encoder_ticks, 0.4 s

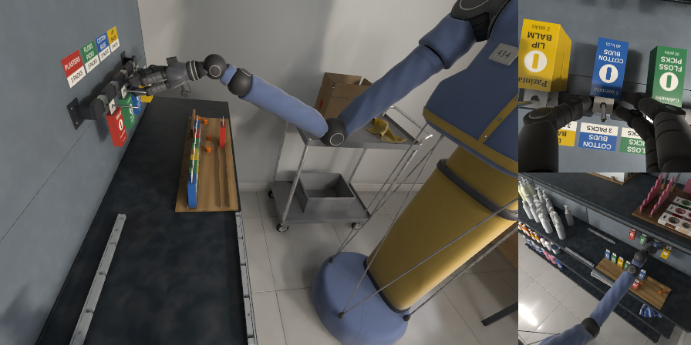R joints 31 6 9 85 -5 -42 -91, 1119 -418 263, 96 -12 -26, 11 99 -7, 45, tips 0 -34 177, 15 37 178, -15 29 177. Torso joints 940. Base. Camera 974 444 583, -29 -73 -63, -96 25 14
2401,2119,2152,3019,1991,1574,1009,45,0,-34,177,15,37,178,-15,29,177,940,0,0,2048

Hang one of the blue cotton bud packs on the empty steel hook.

2398,2119,2152,3024,1991,1572,1010,54,0,-38,176,15,38,178,-15,39,179,939,0,0,2048
